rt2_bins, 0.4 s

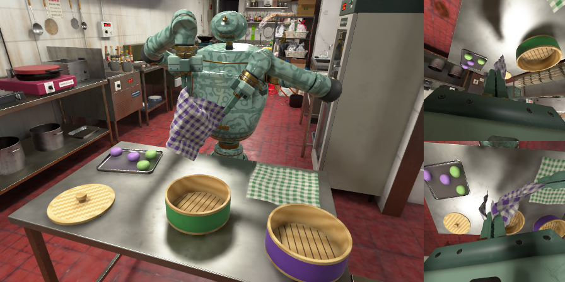R 551 -41 342, 0 1 -100, -27 96 1, 3. L 484 84 271, 25 -52 -82, 90 43 0, 2. Base. Camera 1354 280 554, -87 -25 -42, -28 96 1

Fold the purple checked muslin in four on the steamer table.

0 124 125 123 130 128 186 242 140 140 143 153 141 94 255 128 128 128
